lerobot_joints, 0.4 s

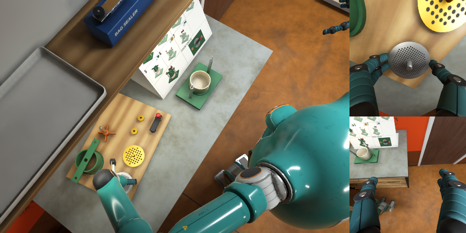R joints 4 73 68 136 104 -98 110, 320 -375 313, 66 25 -71, 35 -94 0, 126, tips 0 -75 146, 12 74 147, -12 74 147. L joints 38 113 -58 97 -68 55 -127, 329 595 24, 1 0 -100, -53 -85 -1, 85, tips 0 55 146, 12 -47 146, -12 -47 146. Torso joints 455. Base. Camera 159 435 1048, 25 -17 -95, -58 -81 -1
{"right_j1.pos": 4.2, "right_j2.pos": 73.2, "right_j3.pos": 68.0, "right_j4.pos": 136.2, "right_j5.pos": 103.6, "right_j6.pos": -98.3, "right_j7.pos": 110.3, "right_grip.pos": 100, "right_thumb_x.pos": 0.0, "right_thumb_y.pos": -74.9, "right_thumb_z.pos": 145.6, "right_index_x.pos": 11.5, "right_index_y.pos": 73.7, "right_index_z.pos": 146.7, "right_middle_x.pos": -11.5, "right_middle_y.pos": 73.7, "right_middle_z.pos": 146.7, "left_j1.pos": 38.3, "left_j2.pos": 113.1, "left_j3.pos": -57.7, "left_j4.pos": 96.7, "left_j5.pos": -68.0, "left_j6.pos": 54.9, "left_j7.pos": -126.5, "left_grip.pos": 67, "left_thumb_x.pos": 0.0, "left_thumb_y.pos": 54.7, "left_thumb_z.pos": 145.5, "left_index_x.pos": 11.5, "left_index_y.pos": -46.8, "left_index_z.pos": 146.5, "left_middle_x.pos": -11.5, "left_middle_y.pos": -47.1, "left_middle_z.pos": 146.3, "t1.pos": 455.3, "forward.pos": 0.0, "left.pos": 0.0, "turn_left.pos": 0.0}

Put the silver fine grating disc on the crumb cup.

{"right_j1.pos": 4.2, "right_j2.pos": 73.2, "right_j3.pos": 68.0, "right_j4.pos": 136.2, "right_j5.pos": 103.6, "right_j6.pos": -98.3, "right_j7.pos": 110.2, "right_grip.pos": 100, "right_thumb_x.pos": 0.0, "right_thumb_y.pos": -74.9, "right_thumb_z.pos": 145.6, "right_index_x.pos": 11.5, "right_index_y.pos": 73.6, "right_index_z.pos": 146.8, "right_middle_x.pos": -11.5, "right_middle_y.pos": 73.6, "right_middle_z.pos": 146.8, "left_j1.pos": 38.4, "left_j2.pos": 113.8, "left_j3.pos": -57.5, "left_j4.pos": 96.9, "left_j5.pos": -67.4, "left_j6.pos": 55.3, "left_j7.pos": -126.8, "left_grip.pos": 55, "left_thumb_x.pos": 0.0, "left_thumb_y.pos": 50.0, "left_thumb_z.pos": 145.6, "left_index_x.pos": 11.5, "left_index_y.pos": -42.4, "left_index_z.pos": 146.5, "left_middle_x.pos": -11.5, "left_middle_y.pos": -41.9, "left_middle_z.pos": 146.5, "t1.pos": 455.4, "forward.pos": 0.0, "left.pos": 0.1, "turn_left.pos": 0.0}
